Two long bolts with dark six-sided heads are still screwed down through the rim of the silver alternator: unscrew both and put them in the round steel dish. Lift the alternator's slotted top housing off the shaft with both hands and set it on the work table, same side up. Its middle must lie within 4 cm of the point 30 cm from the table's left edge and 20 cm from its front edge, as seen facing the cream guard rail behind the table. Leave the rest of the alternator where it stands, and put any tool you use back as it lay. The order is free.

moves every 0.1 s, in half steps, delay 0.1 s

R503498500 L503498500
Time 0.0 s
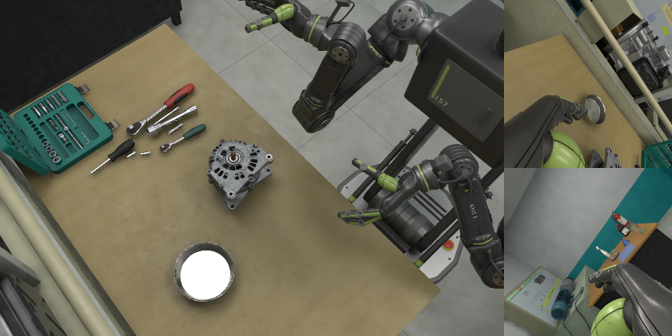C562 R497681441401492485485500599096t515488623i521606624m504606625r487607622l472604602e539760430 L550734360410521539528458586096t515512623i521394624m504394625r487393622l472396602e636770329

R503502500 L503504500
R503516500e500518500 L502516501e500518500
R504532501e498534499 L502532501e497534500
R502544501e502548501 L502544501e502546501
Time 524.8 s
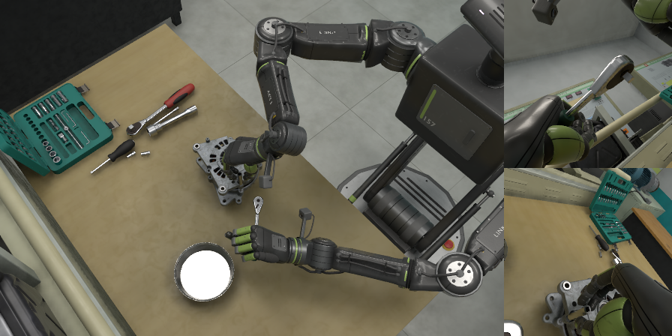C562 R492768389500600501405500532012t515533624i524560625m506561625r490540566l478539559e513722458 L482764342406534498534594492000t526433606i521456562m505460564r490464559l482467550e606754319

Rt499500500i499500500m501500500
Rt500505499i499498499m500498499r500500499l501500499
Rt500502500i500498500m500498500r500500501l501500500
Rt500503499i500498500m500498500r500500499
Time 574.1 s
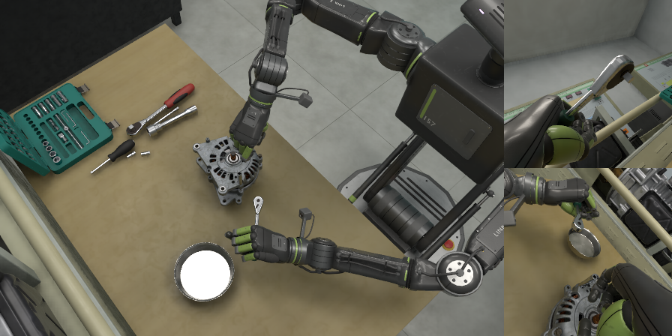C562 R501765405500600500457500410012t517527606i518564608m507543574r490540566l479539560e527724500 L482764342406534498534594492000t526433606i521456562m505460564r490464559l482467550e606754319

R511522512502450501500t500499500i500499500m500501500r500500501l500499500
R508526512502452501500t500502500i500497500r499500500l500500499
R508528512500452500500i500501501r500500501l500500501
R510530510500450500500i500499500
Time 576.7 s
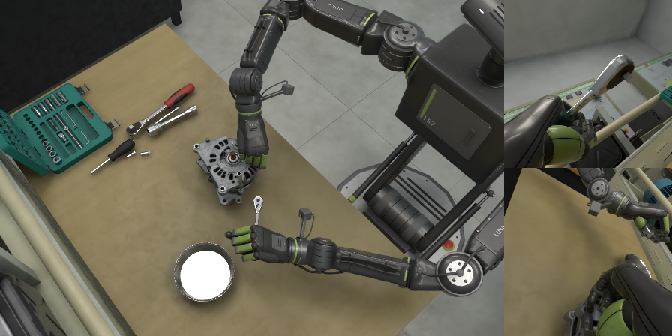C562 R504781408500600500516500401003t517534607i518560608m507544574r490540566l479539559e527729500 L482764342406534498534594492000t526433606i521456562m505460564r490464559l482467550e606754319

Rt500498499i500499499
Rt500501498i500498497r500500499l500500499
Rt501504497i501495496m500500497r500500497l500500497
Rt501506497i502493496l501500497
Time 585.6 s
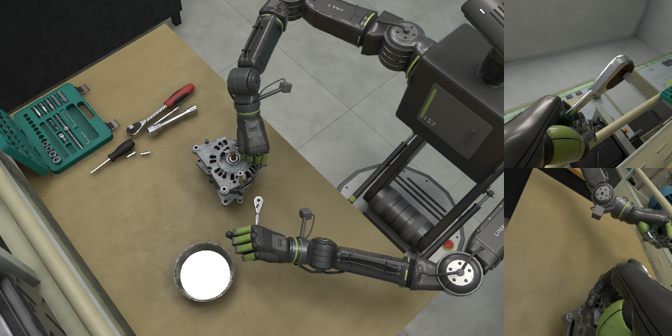C562 R504780408500600500528500404000t518537605i519553607m506543569r490541562l478539556e526728498 L482764342406534498534594492000t526433606i521456562m505460564r490464559l482467550e606754319

R503502500500470500500
hold
hold
hold
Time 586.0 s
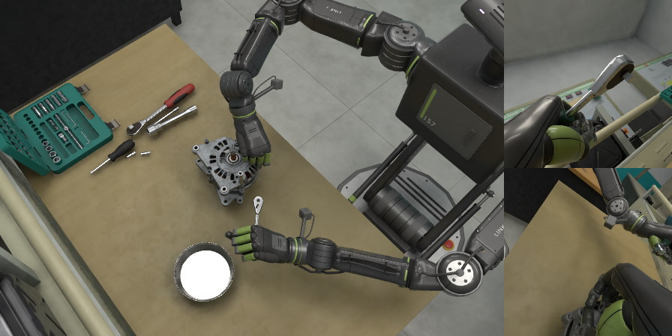C562 R504780408500600500540500408000t518537605i519553607m506543569r490541562l478539556e524728496 L482764342406534498534594492000t526433606i521456562m505460564r490464559l482467550e606754319

R504502501502476501500
R504502501503454500500
R504502498503452500500
R504502498502460501500t499502499m500500501e483498468
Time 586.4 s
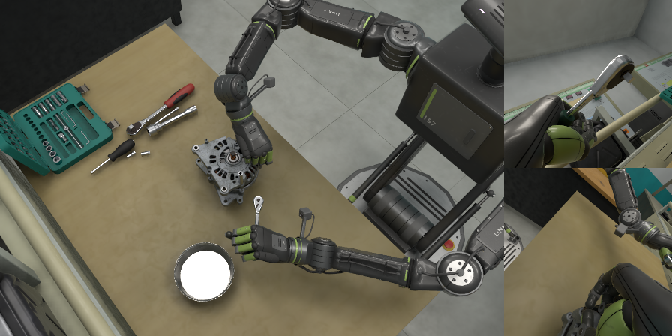C562 R505780408500600501561500421000t519537605i519553607m506543569r490541562l478539556e521729490 L482764342406534498534594492000t526433606i521456562m505460564r490464559l482467550e606754319

R503502500500476500500
hold
Rt497503499i501497499
hold
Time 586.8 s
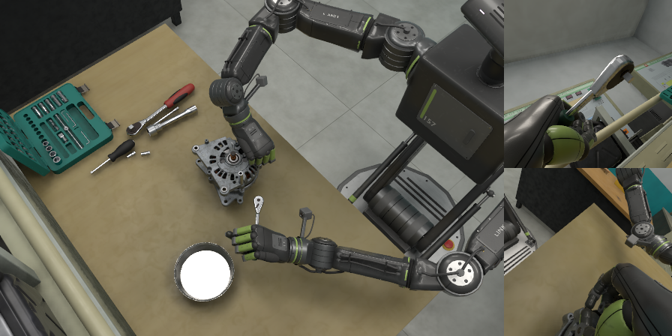C562 R505780409500600500569500427000t520537605i519553607m506543570r490541562l478539556e520729488 L482764342406534498534594492000t526433606i521456562m505460564r490464559l482467550e606754319

R500504497500502500500
R500502497500514500500
R498500499500528500500
R500498500498532499500
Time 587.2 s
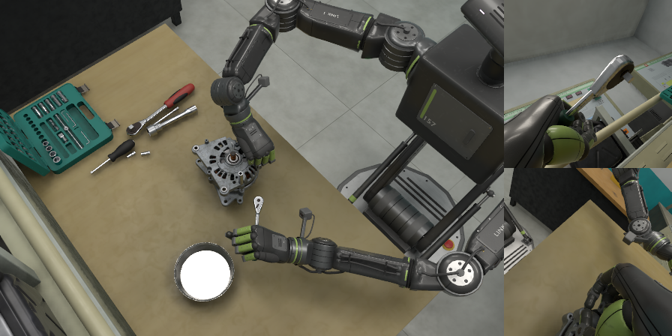C562 R505780408500600501560501420000t518537606i520553607m506543570r490541562l478539556e521728491 L482764341406534498534594492000t526433606i521456562m505460564r490464559l482467550e606754319

R500496500498532499500t500504499i500497499
R500494500498528499500t500505498i500496498
R500490500499522502500i500495498m500500499
R500488500499514502500t501506497i501494497r500500499l501501499
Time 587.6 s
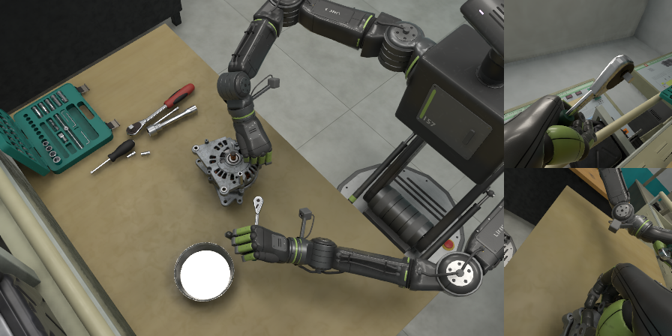C562 R504780408500600501543501410000t518538606i519553607m506543570r490541562l478539556e524728495 L482764342406534498534594492000t526433606i521456562m505460564r490464559l482467550e606754319

R500486500499510502500t500507497m500501498r500500498
R501490498500506500500i501493496
R503494500t501508496m500500498r500501498l500500499
Rt501509495i502492495m500500498l500500498
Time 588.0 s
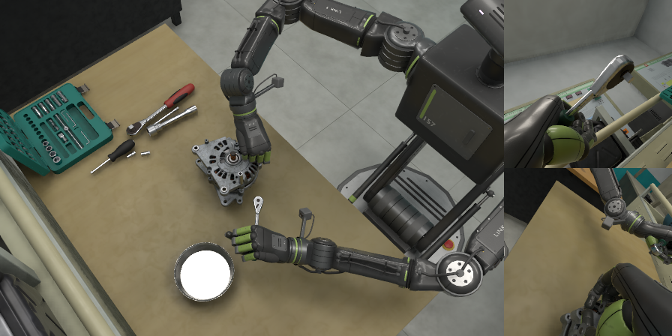C562 R504778408500600501538500408000t517538606i519552608m506544568r490541560l479540555e524728496 L482764342406534498534594492000t526433606i521456562m505460564r490464559l482467550e606754318

Rt501510495i502491495
Rt501510494i501491494
R503500500t502510495i500492495m500500499r500500499
R503504500t503510495i501491495r500500498l500501499
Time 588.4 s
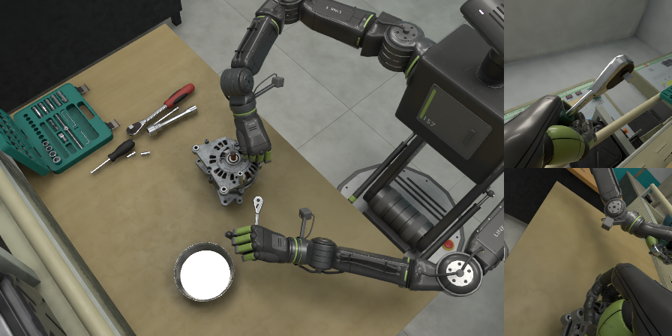C562 R504778408500600500539500408000t517541605i521549606m506544566r490542559l479540553e524728496 L482764342406534498534594492000t526433606i521456562m505460564r490464559l482467550e606754318

R503508500t503511494i501491494m500500499
R501508498t503512494i502490494
hold
hold
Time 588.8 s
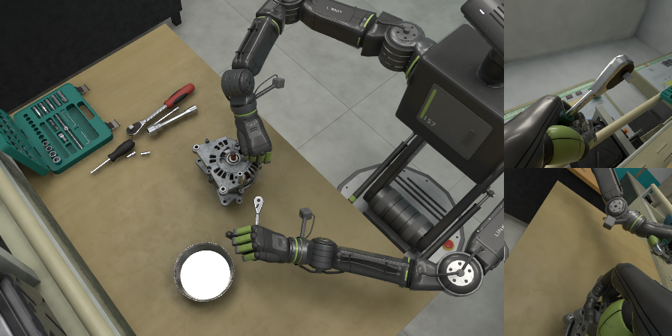C562 R505779408500600500539500408000t516542605i520548606m506544565r490542558l478541552e525728496 L482764342406534498534594492000t526433606i521456562m505460564r490464559l482467550e606754319

Rr500500501
Rt503509495i501493495m500500501l500500501
R503498500t503506497i501495497
R503498500m500500502r500500501l501499502
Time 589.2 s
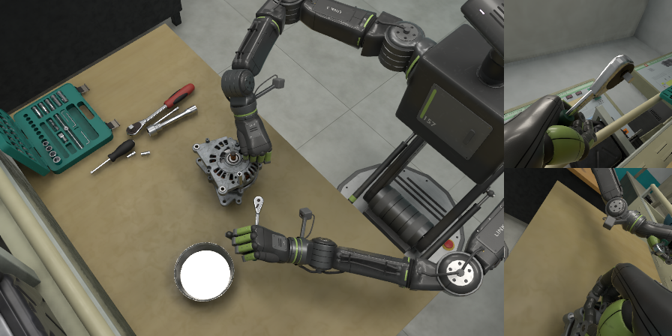C562 R505779408500600500539500408000t516542605i520548606m506544566r490542559l478541553e525728496 L482764341406534498534594492000t526433606i521456562m505460564r490464559l482467550e606754319

Rr500500501
Rr500500501
R503498500m500500501
hold
Rr500500501
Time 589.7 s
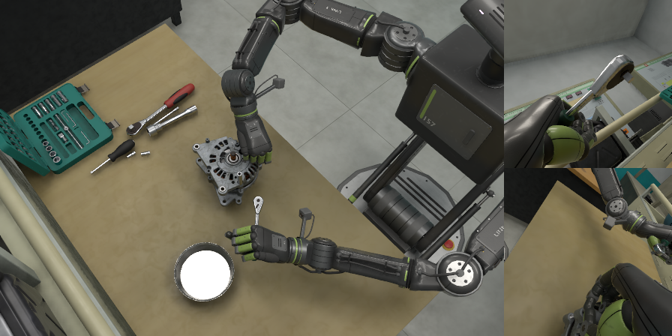C562 R505779408500600500539500408000t516542605i520548606m506544568r490542560l479540554e525728496 L482764342406534498534594492000t526433606i521456562m505460564r490464559l482467550e606754318

Rt503504497i501496497
Rt502504497i501497497
Rt502501497i501500498m500500501r500499501l500500501
Rt501493500i500509501m500500503r499500502l500500502
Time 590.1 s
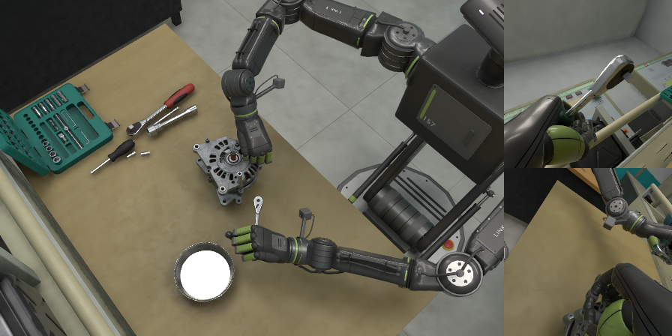C562 R505779408500600500539500408000t517542605i522548605m506544568r490541561l479540555e525728496 L482764342406534498534594492000t526433606i521456562m505460564r490464559l482467550e606754318

Rt500485502i498518503m500500505r499500503l500499504
R503496500t500485500i498520503m500500505r500500503l500499504
Rt500488501i498515501r500500502
Rt500495500i498505500r500500502
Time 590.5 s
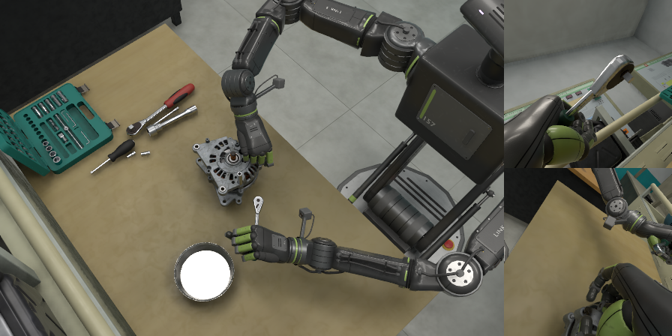C562 R505779408500600500539500408015t517526605i519569608m506544574r490541564l478539559e525728496 L482764342406534498534594492000t526433606i521456562m505460564r490464559l482467550e606754318

R503496500i498500500r500499501
R500492500t500501501i499498500r500499501
R500480500
R501466498i500499500
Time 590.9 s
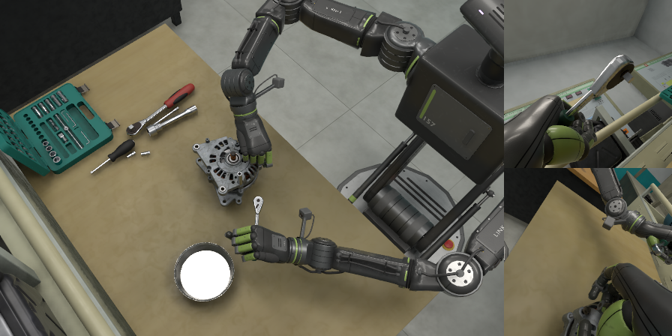C562 R504778408500600500539500408016t517525606i518569608m506544574r490540566l478539559e525728496 L482764342406534498534594492000t526433606i521456562m505460564r490464559l482467550e606754318

R503466500t500501500i500499500
hold
hold
R503498500t500501500i499499500
